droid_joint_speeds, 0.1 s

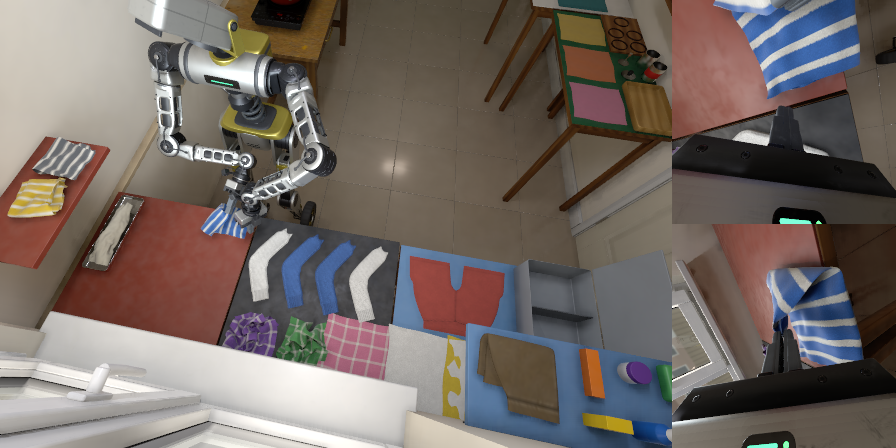R joints 37 5 -98 96 -22 -103 -168, 379 21 843, 85 -16 -50, -49 9 -86, 3. L joints 85 34 -125 105 57 -44 -35, 427 123 824, 25 -15 -96, -80 52 -29, 0. Torso joints 474. Base. Camera 867 557 1980, -43 -9 -90, -25 97 2

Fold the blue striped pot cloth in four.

[0.00, 0.00, 0.00, 0.00, 0.00, 0.00, 0.00, 0.95, -0.14, -0.51, 0.07, -0.53, 0.64, -0.11, -0.38, 1.00, 0.000, 0.000, 0.000, 0.00]
